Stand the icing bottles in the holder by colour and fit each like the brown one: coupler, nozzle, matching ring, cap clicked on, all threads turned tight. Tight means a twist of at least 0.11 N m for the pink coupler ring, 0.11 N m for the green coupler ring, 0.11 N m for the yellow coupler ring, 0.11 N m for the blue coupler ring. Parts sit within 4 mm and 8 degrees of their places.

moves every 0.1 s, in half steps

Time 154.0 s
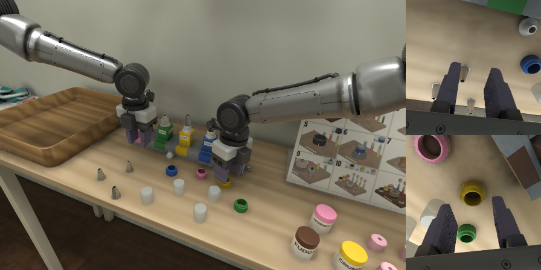C531 R524596357500600500576500566045e580507317 L459589378500600500594500466032e386507375

L459550432500498500500
L470538449
L479526465500498500500
L490512484
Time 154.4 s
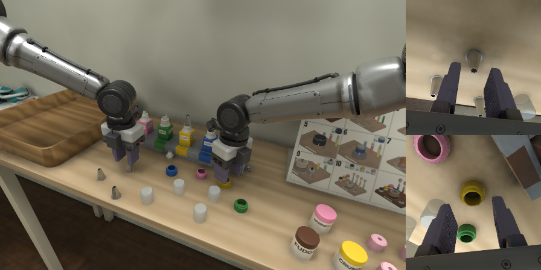C531 R524596357500600500576500566045e580507317 L453596368500600500595500467032e384505368

hold
hold
hold
hold
R496508506 L502506506
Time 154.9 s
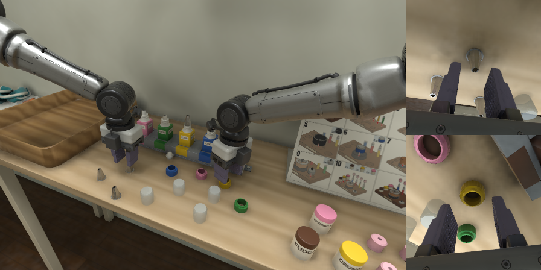C531 R524596357500600500576500566045e580507317 L453596368500600500595500467032e384505368

R493516509 L506514511
R493528509 L504528511
R499538503 L501536504
R499536498 L499534498
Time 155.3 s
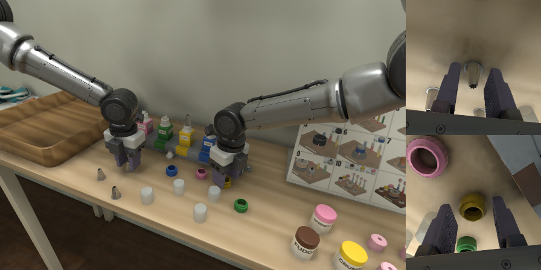C531 R523602359500600500576500565045e577509319 L453602369500600500595500467032e387507368

R499526498 L499526498
R500514500 L500514500
R501506502500500500483 L500506500500500500482
R500502500 L500502500
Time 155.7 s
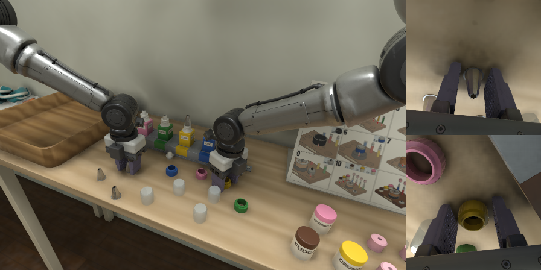C531 R523605359500600500576500565045e575510319 L454604369500600500595500467032e389508368

hold
hold
hold
hold
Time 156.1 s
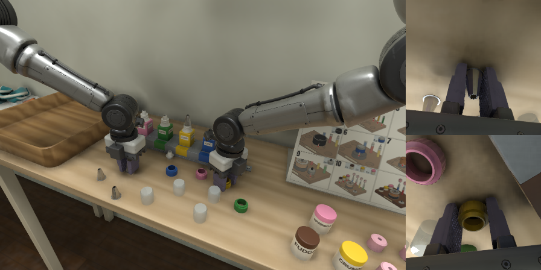C531 R523605359500600500576500565032e575510319 L454605369500600500595500467019e389508368

hold
hold
R500498500500496500500 L501496502e497500510
R499486503500478500500 L499482504
R494470506500456500500 L498464513
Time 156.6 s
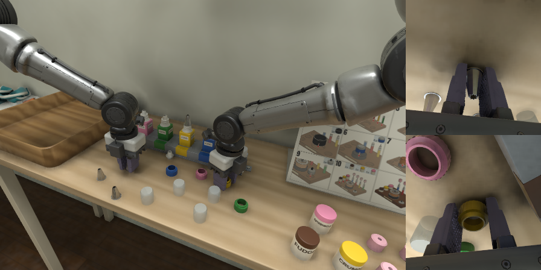C531 R523603359500600500569500573032e576510320 L453602370500600500595500467019e388508369

R481454519500428500500 L498448530
R466446529500406500500e528496569 L498436549500502500500
R456442538500390500500e523498590 L497428565
R451442542500384500500 L497428571500502500500
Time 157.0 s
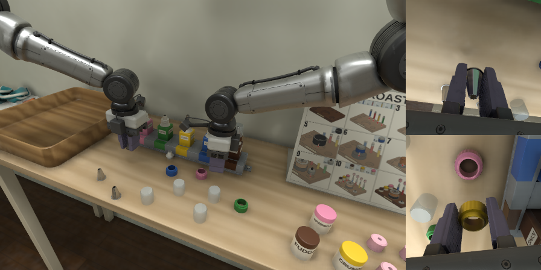C531 R517594364500600501518499598032e582509332 L453591378500600500594500467019e382504375

R449444541498382501500 L498430573500502500500
R447444544498382501500 L500432578
R448444546500380500500 L503438582500502500500
R448444546500380500500 L507448587500502500500e495488559
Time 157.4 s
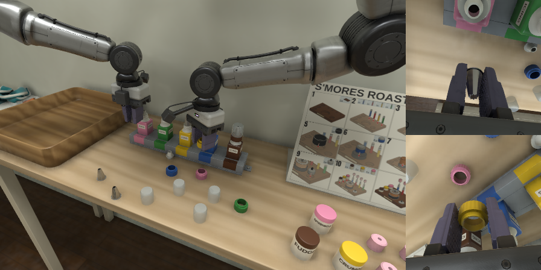C531 R505581374500600501431500572032e581508354 L453575396500600500594500465019e377501384

R451448547500382500500 L511468585
R450448551500380500500 L513486580500502500500
R454452556498380501500 L514502559
R460460556498388501500 L511508537
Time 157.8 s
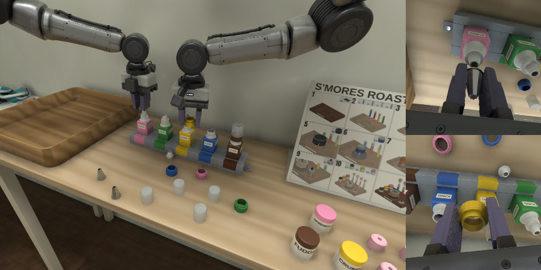C531 R495570384500600500400500497032e574501379 L456573410500600500593500464019e379501393

R475476538500428500500 L506508517
R490490514500470500500
R499500498
hold
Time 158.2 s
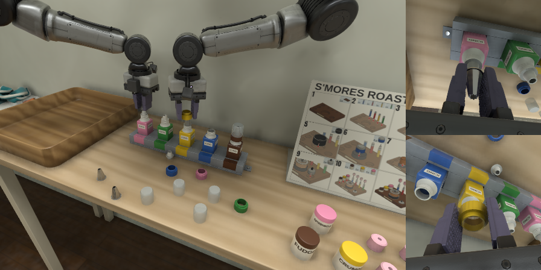C531 R493568388500600500403500474032e571496389 L456574411500600500593500464019e381501394

R500500500500502500500
R498500501e504514480
Re506528456
Re506536439
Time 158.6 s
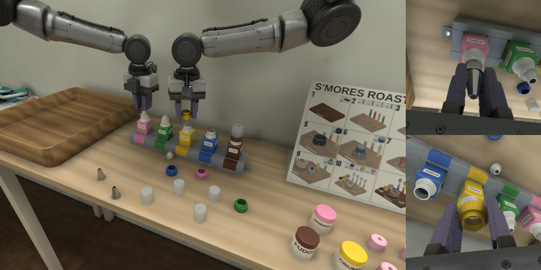C531 R493568388500600500403500475032e571499385 L456574411500600500593500464019e380501394

Re505534435
Re501532436
R502500499e499522454
hold
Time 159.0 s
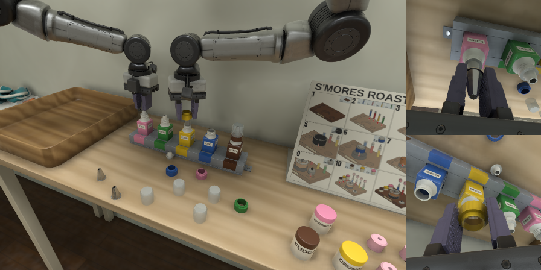C531 R493568387500600499403500475032e572505373 L456574411500600500593500464019e380501394

hold
hold
hold
R498502526500462500500
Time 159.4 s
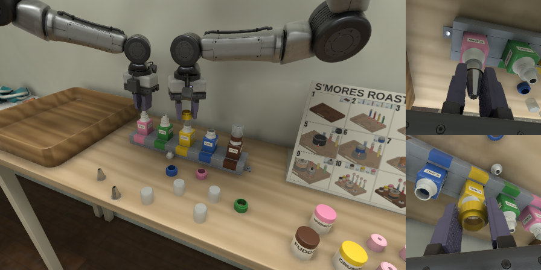C531 R493568388500600500404500474032e572505372 L456574411500600500593500464019e381501394

R498504549500428500500
R503504556500430500500
R505506534500452500500
R504506511500476500500
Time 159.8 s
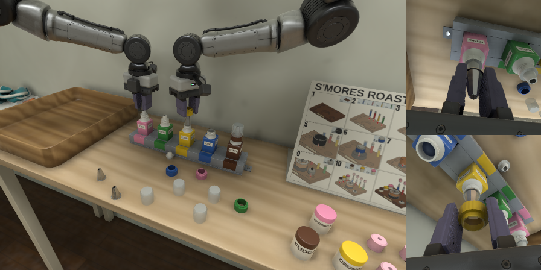C531 R493569396500600500422500437032e571500384 L456574411500600500593500464019e381501394

hold
hold
R500500500
R500502500501500502500
R502510499504500505500 L500504500
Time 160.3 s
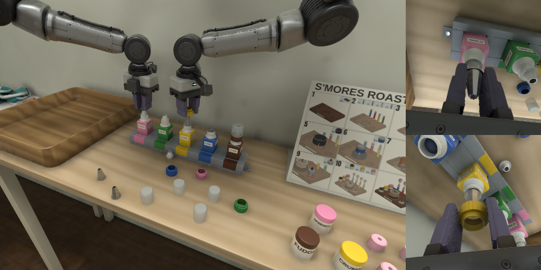C531 R494570397500600500424500434032e571499385 L456574411500600500593500464019e381501394

R504520499509500507500 L500508500
R503530497515500512500 L501514497
R501534497518500515500 L500518500
R501528497515500514500 L500518500
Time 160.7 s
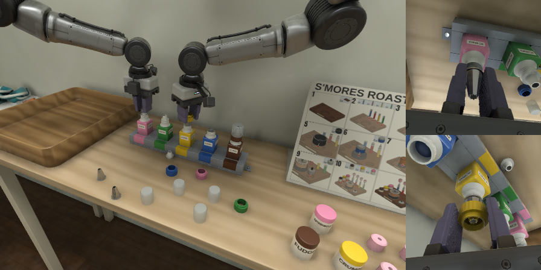C531 R494575396492599509425500434032e573501381 L456576411500600500593500464019e381502394

R502518499512500511500 L500512500
L500506500
R500504500 L500504500500500500510
hold
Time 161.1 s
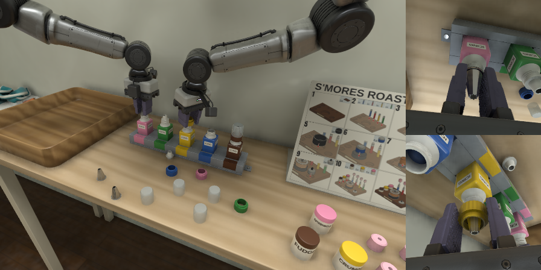C531 R494578396488598514425500434032e575501378 L456578411500600500593500464019e382502394

hold
hold
R500500500500502500500 L500496500
R500502500503508503500 L500480500
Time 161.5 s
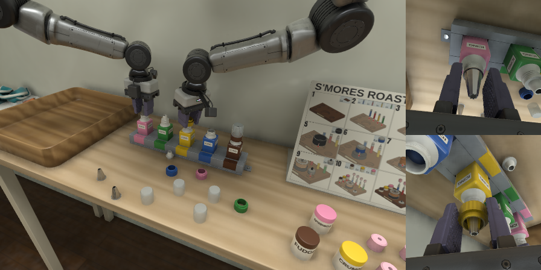C531 R494578396488598514424500435032e575501378 L456578411500600500593500464029e382502394

R500504500506516504500 L497462499
R499504498508526506500 L490438497
R498504501511532507500 L479426495
R498502501508538506500 L449438488
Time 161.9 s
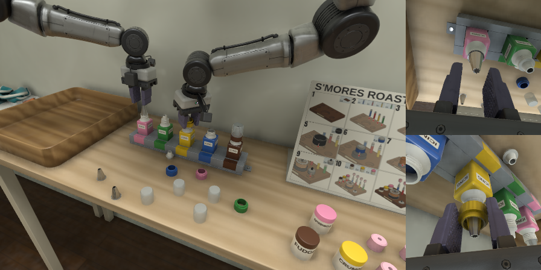C531 R494578396487597522415500448032e575504373 L454567411500600500593500464029e377499394

R498502501503544501500 L423464478e428440500
R497502503500546500500 L404494472499498503500
R498502505497544499500 L402514473500496500500
R501502504489544498500 L404526472
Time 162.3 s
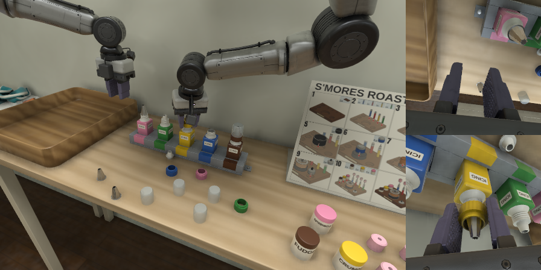C531 R494579397494597525403500476032e572508366 L437564406500600500594500465029e363486393

R499502503475546496500 L404530472500498500500
R499502503467544497500 L411530476
R500502500464546500500e474512492 L421526479500498500500
R501504497475550502500 L442520484500498500500
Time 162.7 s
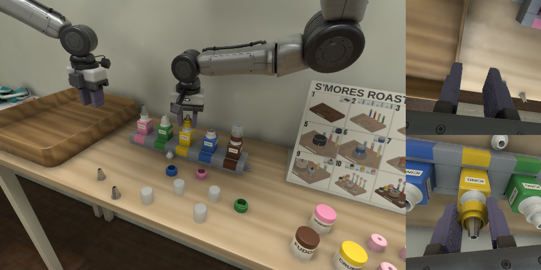C531 R494579397500600506400500509032e566510365 L419570401500600500594500467029e353475391

R501506496488560502500 L462512488
R501504497496582501500 L483506495
R499502498498604501500
R499502498500618500500 L500500500
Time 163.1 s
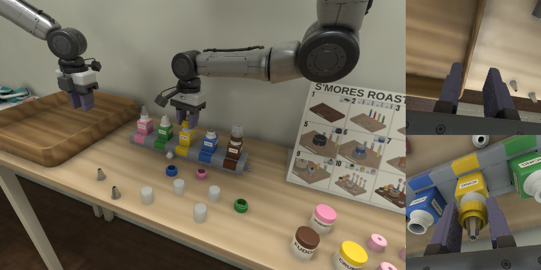C531 R494580397500600500420500560032e562514356 L414571399500600500594500467029e352472390

R500502500502620499500
R500502500500620500500
R501502502500622500500
R500502500500622500500
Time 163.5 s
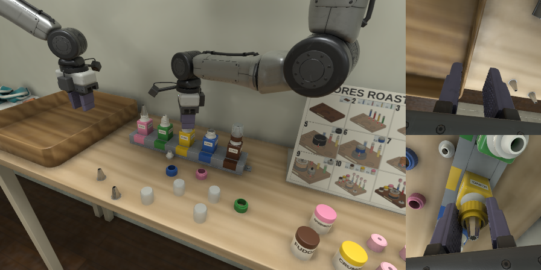C531 R493580397500600500493500600032e552517343 L414571399500600500594500467029e352473390

R502502499500622500500
R502500499500620500500
R503500501500620500500
R501502502499620498500
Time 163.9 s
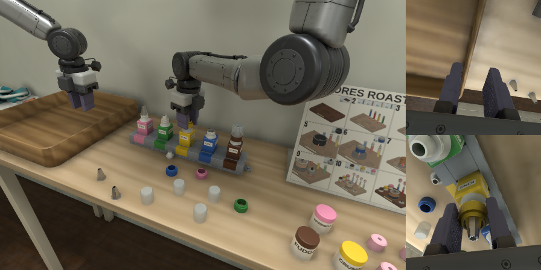C531 R494580397499600500570500571032e539518331 L414571399500600500594500467029e352473390

R501502502499622498500
R500500500500622500500
R502500499502620499500
R502500499500620500500e426480477
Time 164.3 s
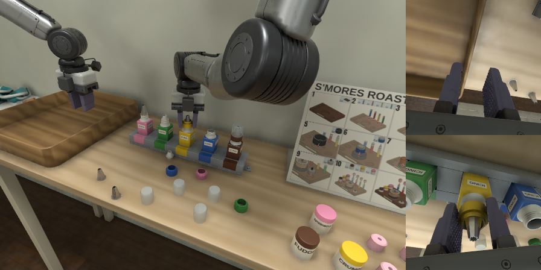C531 R494580397500600500600500493032e522515322 L414571399500600500594500467029e352473390

R502500499500620500500e461488490
R502500499500620500500e489496498
R502500499500614500500e498500501
R500500500499574498500
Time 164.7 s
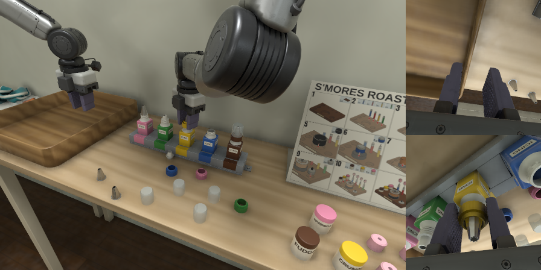C531 R494580397499600500562501422032e517513321 L414571399500600500594500467029e352473390

R500500500499530498500
hold
hold
R500500500500500500510
hold
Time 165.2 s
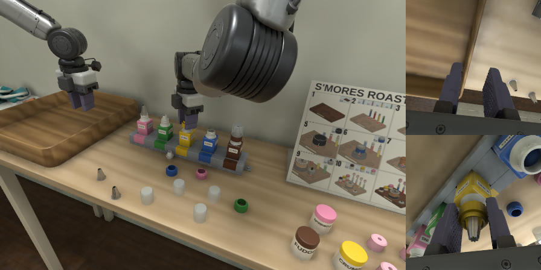C531 R494580397500600500551500414032e516513321 L414571399500600500594500467029e352473390

hold
hold
hold
hold
R500500500500492500500 L501502497500500500503
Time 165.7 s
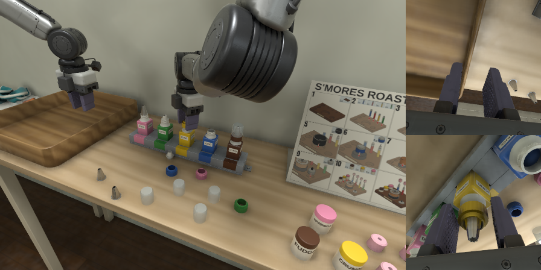C531 R494580397500600500551500414042e515513321 L414571399500600500594500467029e352473390

R500500500500456500500e539512510 L509510484
R501500502500414500500 L520520466
R504500501500388500500 L533534442
R502500499500384500500 L540544427
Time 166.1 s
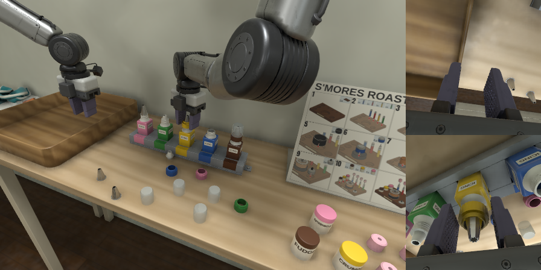C531 R494580397500600500586500449042e527516324 L417575393500600500594500467032e354477386

R499500498500384500500 L546550414
R500500500498384501500e580508548 L550552411
R500500500498384501500 L549554409e547554441
R502500499500386500500 L548552412
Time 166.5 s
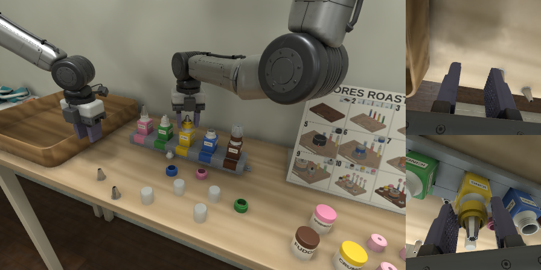C531 R494580397500600500598500519042e542518333 L426584377500600500594500467032e363489373

R500500500500386500500 L546548418
R500500500500386500500 L542542426
R501500502498384501500 L530532447
R500500500498384501500 L517522464
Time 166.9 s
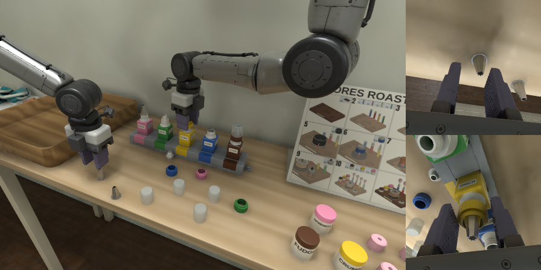C531 R494580397500600500545500589042e554517345 L435594360500600500594500467032e372496363

R498500501500384500500 L507510483
R498498501501386502500
R500498500498386501500
R501498502498386501500 L501500502
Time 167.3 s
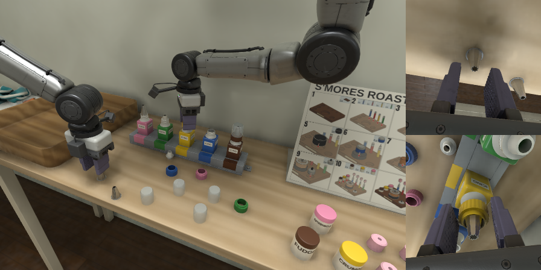C531 R494580397500600500467500594042e563513358 L436596358500600500594500467032e373497361

R498500501500384500500
R498500501500384500500
R500500500500384500500
R498498501498386501500
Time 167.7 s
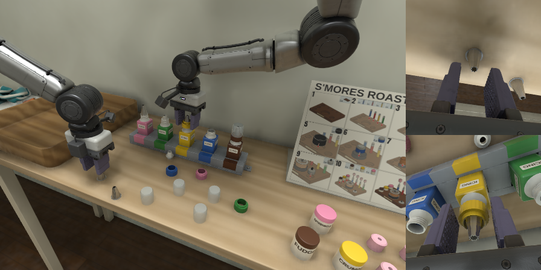C531 R494580397500600500408500540042e567507372 L436596358500600500594500467032e373497361

R500498500498386501500
R500500500500386500500
R500500500500384500500
R498498501500392500500
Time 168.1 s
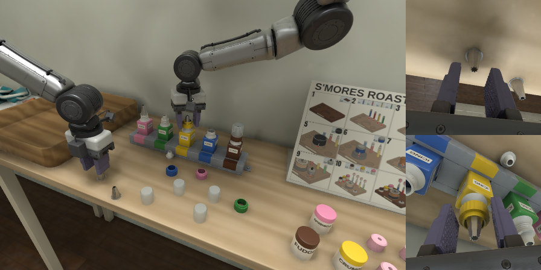C531 R494580397500600500404500471042e567500386 L436596358500600500594500467032e373497361

R501498502498430501500
R500500500498472501500
hold
hold
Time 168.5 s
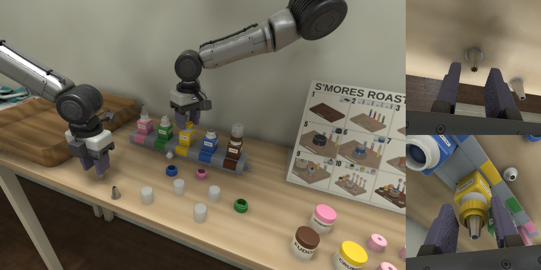C531 R494580397500600500425500434042e566497391 L436596358500600500594500467032e373497361

R500500500500500500487
hold
hold
hold
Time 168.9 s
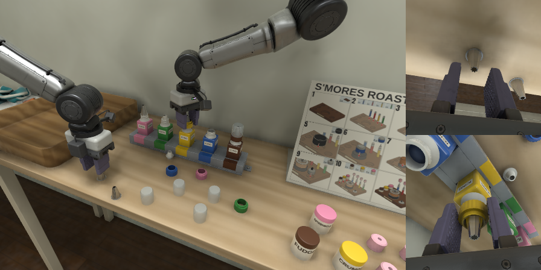C531 R494580397500600500425500434033e566497391 L436596358500600500594500467032e373497361

hold
hold
R500500500500508500500
R500500500500546500500
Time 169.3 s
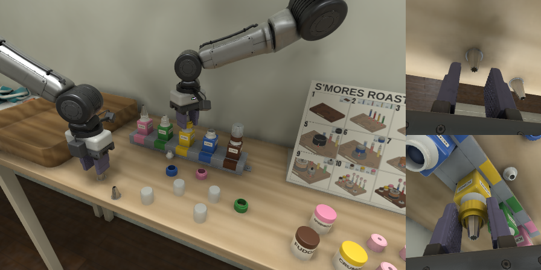C531 R493580397500600500422500438033e566497391 L436596358500600500594500467032e373497361

R500500500500588500500
R500500500500612500500
R500500500500616500500
R500500500500614500500
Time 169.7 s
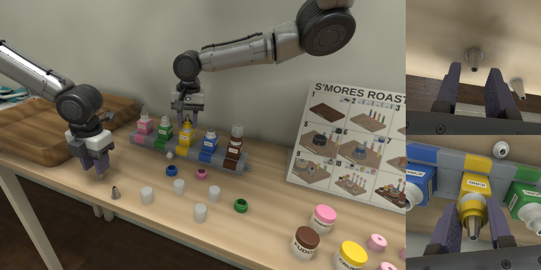C531 R494580397500600500400500510033e568504379 L436596358500600500594500467032e373497361

R500500500500614500500
R500500500500616500500
R500500500500616500500
R500500500500616500500
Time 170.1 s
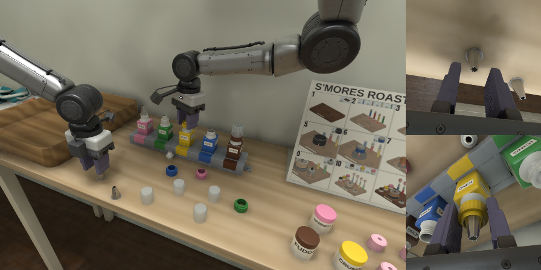C531 R494580397500600500431500572033e565510365 L436596358500600500594500467032e373497361

R500500500500616500500
R500500500499616498500
R500500500499614498500
R500500500500614500500
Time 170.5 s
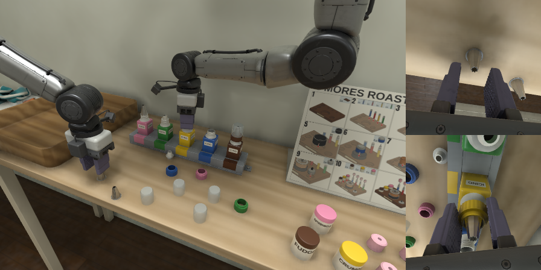C531 R494580397500600500515500599033e559515352 L436596358500600500594500467032e373497361

R500500500500616500500
R500500500500616500500
R498500501500614500500
R498500501502614499500
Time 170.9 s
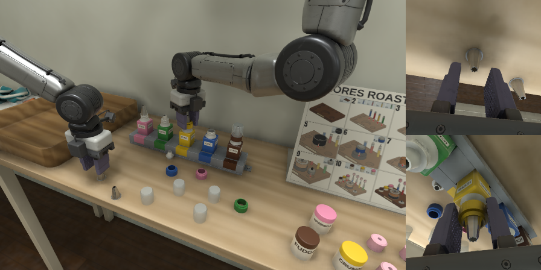C531 R494580397500600500576501565033e549518339 L436596358500600500594500467032e373497361

R500500500500616500500
R500500500500616500500
R500500500500614500500
R500500500499614498500e427490460
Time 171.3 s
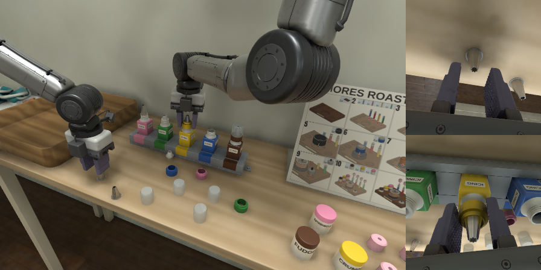C531 R494580397500600500598500479033e535517328 L436596358500600500594500467032e373497361

R500500500500616500500
R500500500500616500500
R500500500500608500500
R500500500499570498500
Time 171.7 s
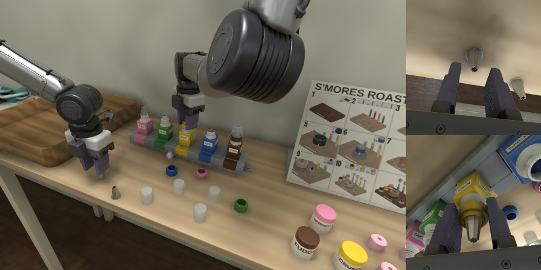C531 R494581397500600500555500417033e518514322 L436596358500600500594500467032e373497361

hold
R500500500500504500500
hold
R500500500500500500510
R500500500500500500509
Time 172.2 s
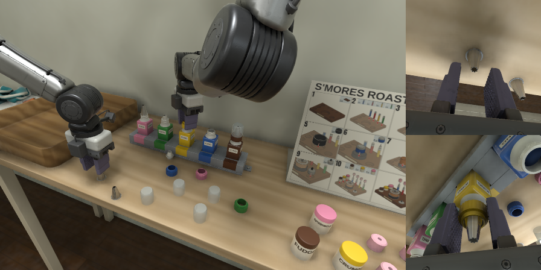C531 R494581397500600500551500414033e515513321 L436596358500600500594500467032e373497361

hold
hold
R500500500500492500500
R500500500500454500500e541512509
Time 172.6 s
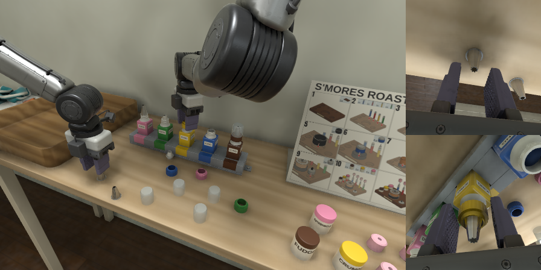C531 R493581397500600500552500415042e516513321 L436596358500600500594500467032e373497361

R500500500500412500500
R503500501500388500500
R500500500500384500500
R500500500500384500500
